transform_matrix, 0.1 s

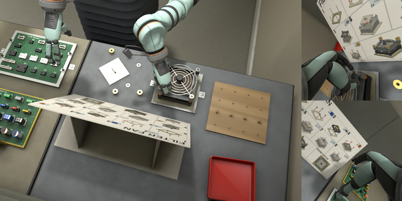R 462 15 245, 0 0 -100, 100 0 0, 81, tips 13 -10 103, 18 89 104, 3 90 105. L 443 304 94, 1 0 -100, -71 -70 -1, 5, tips 14 -26 91, 15 -49 92, 6 -36 57. Base. Camera 843 374 933, -38 -10 -92, -25 97 0
right matrix: 0.002 1.000 -0.001 0.462 1.000 -0.002 -0.001 0.015 -0.001 -0.001 -1.000 0.245; gripper: 0.081; thumb: 0.013 -0.010 0.103; index: 0.018 0.089 0.104; middle: 0.003 0.090 0.105
left matrix: 0.700 -0.714 0.005 0.443 -0.714 -0.700 0.003 0.304 0.001 -0.006 -1.000 0.094; gripper: 0.005; thumb: 0.014 -0.026 0.091; index: 0.015 -0.049 0.092; middle: 0.006 -0.036 0.057
base: 0.000 0.000 0.000

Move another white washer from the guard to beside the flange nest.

right matrix: 0.002 1.000 -0.002 0.462 1.000 -0.002 0.000 0.015 0.000 -0.002 -1.000 0.245
left matrix: 0.700 -0.714 0.004 0.443 -0.714 -0.700 0.004 0.302 0.000 -0.006 -1.000 0.102; gripper: 0.000; thumb: 0.015 -0.028 0.090; index: 0.015 -0.046 0.091; middle: 0.006 -0.037 0.058
